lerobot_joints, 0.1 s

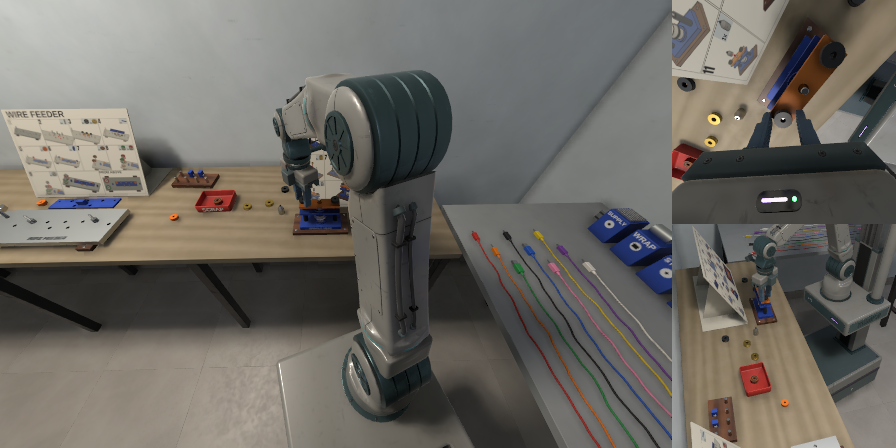R joints -4 13 2 102 -1 64 75, 515 45 117, 0 0 -100, -93 -36 0, 34. Torso joints 345. Camera -1 124 556, 64 -23 -73, -33 -94 0
{"j1.pos": -3.9, "j2.pos": 13.3, "j3.pos": 2.1, "j4.pos": 102.2, "j5.pos": -0.6, "j6.pos": 64.4, "j7.pos": 74.9, "grip.pos": 31, "t1.pos": 344.6}

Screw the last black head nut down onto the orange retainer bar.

{"j1.pos": 0.2, "j2.pos": 13.6, "j3.pos": 6.8, "j4.pos": 101.9, "j5.pos": -1.7, "j6.pos": 64.9, "j7.pos": 47.9, "grip.pos": 31, "t1.pos": 344.7}
